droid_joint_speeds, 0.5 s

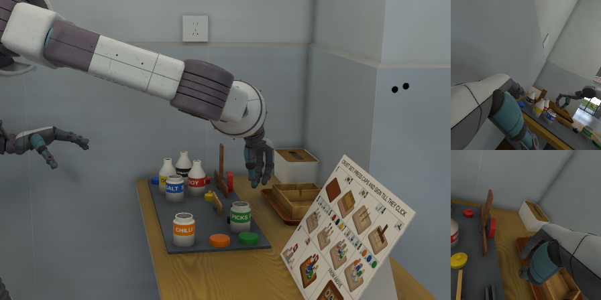R joints 78 61 -84 95 55 -39 33, 745 -348 89, 2 0 -100, 97 25 2, 20, tips 21 38 154, 34 78 155, 9 78 154. L joints -27 29 -4 134 80 -11 -1, 373 115 140, 35 -85 -38, -92 -25 -29, 119, tips 21 14 152, 30 -130 154, 6 -130 154. Torso joints 531. Base. Camera -662 -1641 672, 68 69 -25, 72 -70 2

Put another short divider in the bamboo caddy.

[-0.19, 0.00, 0.10, 0.41, -0.73, -0.65, 1.20, 0.83, 0.000, 0.000, 0.000, 0.000, 0.000, 0.000, 0.000, 0.000, 0.000, 0.00, 0.00, 0.00, -0.01, 0.01, 0.01, -0.01, 0.00, 0.000, 0.000, 0.000, 0.000, 0.000, 0.000, 0.000, 0.000, 0.000, 0.002, 0.000, 0.000, 0.000]
